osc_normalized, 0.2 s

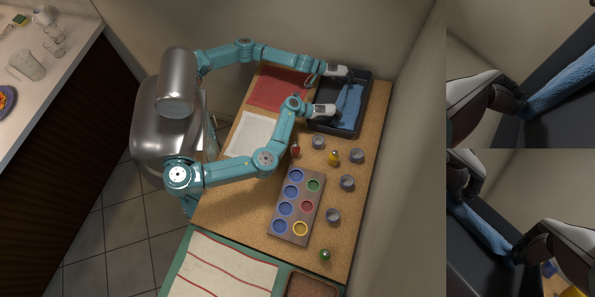R 674 93 857, 47 3 -88, 88 -16 46, 0, tips 15 36 125, 22 51 126, 6 51 124. L 747 269 859, 47 3 -88, -88 16 -45, 0, tips 17 -43 123, 23 -57 126, 5 -56 125. Base. Camera 440 -572 1984, -19 44 -88, 98 1 -21

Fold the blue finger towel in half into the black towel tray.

[-0.056, 0.023, -0.056, 0.015, 0.092, 0.004, 1.00, 0.000, 0.000, 0.000, 0.000, 0.000, 0.000, 0.000, 0.000, 0.000, -0.055, 0.022, -0.055, 0.008, 0.088, 0.011, 1.00, 0.000, 0.000, 0.000, 0.000, 0.000, 0.000, 0.000, 0.000, 0.000, 0.000, 0.000, 0.000]
